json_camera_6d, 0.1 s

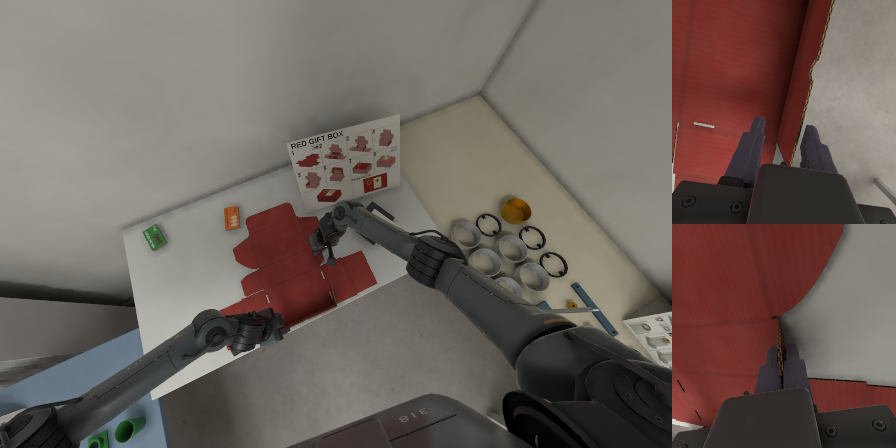R -71 101 954, -28 45 85, 87 -25 42, 6. L -171 319 802, 24 27 93, 44 83 -35, 39. Base. Camera 966, 0 -36 -93
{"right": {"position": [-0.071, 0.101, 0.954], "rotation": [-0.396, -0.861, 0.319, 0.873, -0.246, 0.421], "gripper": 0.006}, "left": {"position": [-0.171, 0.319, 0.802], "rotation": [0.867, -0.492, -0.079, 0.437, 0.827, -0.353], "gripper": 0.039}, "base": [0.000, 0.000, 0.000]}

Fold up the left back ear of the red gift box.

{"right": {"position": [-0.070, 0.103, 0.953], "rotation": [-0.395, -0.882, 0.256, 0.863, -0.260, 0.433], "gripper": 0.000}, "left": {"position": [-0.186, 0.310, 0.796], "rotation": [0.799, -0.599, -0.063, 0.541, 0.759, -0.362], "gripper": 0.040}, "base": [0.000, 0.000, 0.000]}
